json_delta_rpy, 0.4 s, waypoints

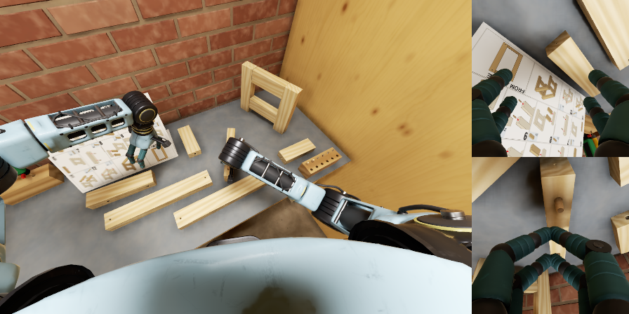R 452 -40 883, 46 -2 -89, 22 97 9, 0, tips 18 -4 129, 19 5 130, -19 5 130, -19 -4 130. L 492 283 924, -4 35 -94, -90 40 18, 84, tips 18 50 131, 19 -50 131, -19 -50 131, -19 50 131. Base. Camera 121 -7 1449, 51 -7 -86, -13 -99 0

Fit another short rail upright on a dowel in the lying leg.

{"right": {"position": {"x": 36.6, "y": -136.1, "z": -8.6}, "rotation": {"roll": -1.6, "pitch": 2.1, "yaw": -26.8}, "grip": 0.74, "thumb": {"thumb_x": 0.1, "thumb_y": -45.7, "thumb_z": 1.9}, "index": {"index_x": 0.0, "index_y": 45.0, "index_z": 0.1}, "middle": {"middle_x": 0.0, "middle_y": 44.7, "middle_z": 0.4}, "ring": {"ring_x": 0.0, "ring_y": -45.6, "ring_z": 0.6}}, "left": {"position": {"x": -0.3, "y": -0.2, "z": -0.1}, "rotation": {"roll": 0.1, "pitch": 0.0, "yaw": 0.0}, "thumb": {"thumb_x": 0.0, "thumb_y": 0.5, "thumb_z": 0.0}, "index": {"index_x": 0.0, "index_y": -0.3, "index_z": 0.0}, "middle": {"middle_x": 0.0, "middle_y": -0.3, "middle_z": 0.0}, "ring": {"ring_x": 0.0, "ring_y": 0.0, "ring_z": -0.1}}, "base": {"forward": 0.2, "left": -0.1, "turn_left": 0.0}}
